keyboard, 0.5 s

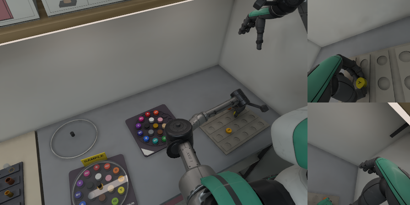R 355 397 689, 0 100 0, -24 0 97, 96, tips 15 -12 123, 21 106 124, 4 106 125, -13 107 122, -28 104 102. L 404 793 649, -1 100 0, -51 0 -86, 21, tips 15 -29 125, 24 -65 125, 6 -65 126, -10 -40 66, -22 -39 59. Base. Camera 821, -2 73 68, 100 3 0

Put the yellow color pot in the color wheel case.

L> a2 r18 x17 thumb 1 -8 -3 index -1 7 -2 middle -1 3 -2 ring 0 0 -5 little 1 -1 -3
